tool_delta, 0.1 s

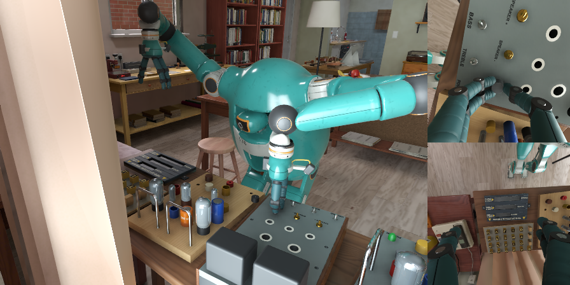R -219 198 1118, 0 100 0, 75 0 -66, 126, tips 0 -75 146, 12 74 147, -12 74 147. L 168 444 693, 1 100 0, -31 0 -95, 10, tips 0 14 145, 12 -13 146, -12 -12 146. Base. Camera 520, 0 36 93, 100 -1 0

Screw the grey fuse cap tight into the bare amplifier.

R500500500 L500499500500500551490t500467480i500527486m500524487 B500500500
